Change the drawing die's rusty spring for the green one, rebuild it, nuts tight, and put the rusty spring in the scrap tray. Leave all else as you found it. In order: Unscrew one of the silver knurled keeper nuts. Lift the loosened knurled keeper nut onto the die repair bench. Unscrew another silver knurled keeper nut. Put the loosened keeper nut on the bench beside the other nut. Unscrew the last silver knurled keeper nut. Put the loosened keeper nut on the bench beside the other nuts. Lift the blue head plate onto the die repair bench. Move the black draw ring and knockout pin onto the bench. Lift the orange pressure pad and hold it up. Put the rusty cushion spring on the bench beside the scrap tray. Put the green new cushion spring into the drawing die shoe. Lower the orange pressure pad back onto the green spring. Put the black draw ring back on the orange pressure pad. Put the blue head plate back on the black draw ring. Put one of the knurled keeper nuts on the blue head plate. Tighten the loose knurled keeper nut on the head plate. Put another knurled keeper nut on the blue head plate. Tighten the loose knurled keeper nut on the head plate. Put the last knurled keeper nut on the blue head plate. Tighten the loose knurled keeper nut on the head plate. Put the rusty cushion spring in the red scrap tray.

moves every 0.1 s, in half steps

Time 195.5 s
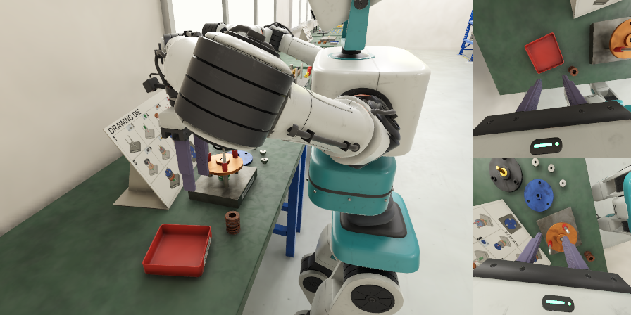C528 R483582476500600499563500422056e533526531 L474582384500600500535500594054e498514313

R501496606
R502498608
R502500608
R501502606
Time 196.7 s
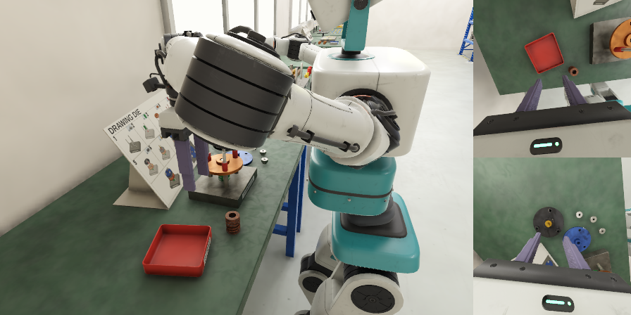C528 R483599540500600499563499422060e557538549 L474582384500600500535500594054e498514313

R501578524
R500562511
R498538504
R500518500
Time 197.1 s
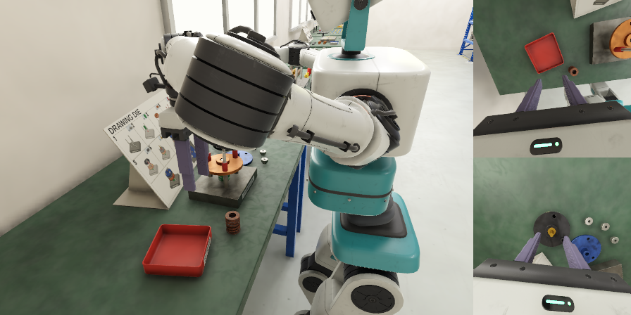C528 R483613544500600500564500423060e558543549 L474582384500600500535500594054e498514313

R500506500
R500502500
hold
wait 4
R499498499
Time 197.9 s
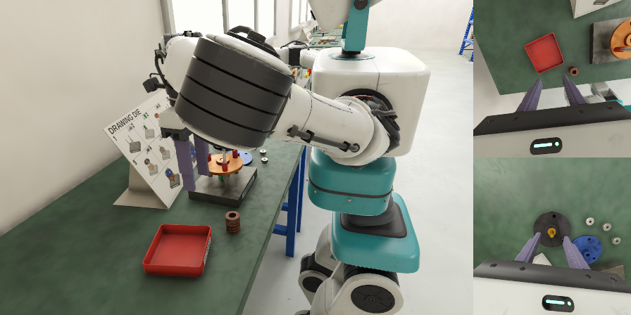C528 R483614544500600500564500423060e558544549 L474582384500600500535500594054e498514313

hold
hold
hold
R499514501
